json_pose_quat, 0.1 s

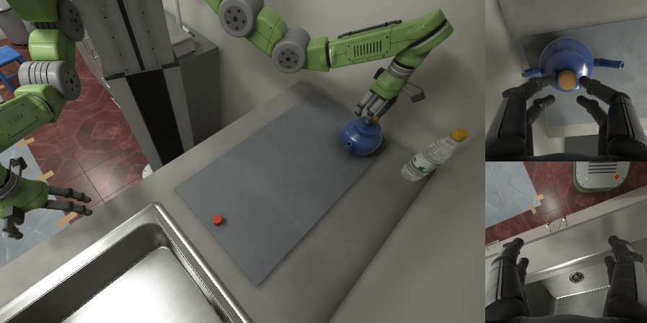R 431 -307 85, 0 0 -100, 0 100 0, 126, tips 18 -74 147, 18 74 147, -18 74 147, -18 -74 147. L 473 613 147, 0 0 -100, 17 -99 0, 38, tips 18 27 147, 18 -27 147, -18 -26 147, -18 26 147. Base. Camera 790 4 652, -49 27 -83, 40 91 5
{"right": {"position": [0.431, -0.307, 0.085], "rotation": [0.001, 0.000, -1.000, 0.000], "gripper": 0.126, "thumb": [0.018, -0.074, 0.147], "index": [0.018, 0.074, 0.147], "middle": [-0.018, 0.074, 0.147], "ring": [-0.018, -0.074, 0.147]}, "left": {"position": [0.473, 0.613, 0.147], "rotation": [0.001, -0.996, -0.086, 0.000], "gripper": 0.038, "thumb": [0.018, 0.027, 0.147], "index": [0.018, -0.027, 0.147], "middle": [-0.018, -0.026, 0.147], "ring": [-0.018, 0.026, 0.147]}, "base": [0.000, 0.000, 0.000]}

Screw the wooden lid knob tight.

{"left": {"rotation": [0.001, -0.996, -0.084, 0.000], "gripper": 0.036, "thumb": [0.018, 0.025, 0.147], "index": [0.018, -0.025, 0.147], "middle": [-0.018, -0.025, 0.147], "ring": [-0.018, 0.025, 0.147]}}
